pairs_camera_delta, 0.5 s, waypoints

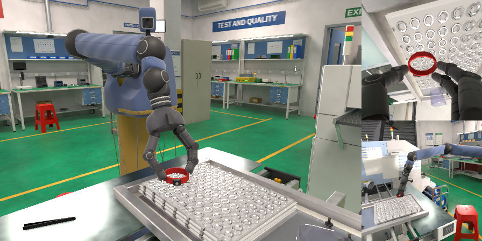R -15 137 702, 22 97 -12, 91 -16 39, 61, tips 0 -43 177, 15 45 178, -15 36 177. Camera 399, 0 -97 -22

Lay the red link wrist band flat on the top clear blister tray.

position x=+98 y=+5 z=-3 rotation rx=-0.4 ry=+0.0 rz=-0.1 grip=-15 thumb thumb_x=+0 thumb_y=+7 thumb_z=-1 index index_x=+0 index_y=-10 index_z=-1 middle middle_x=+0 middle_y=-1 middle_z=+0
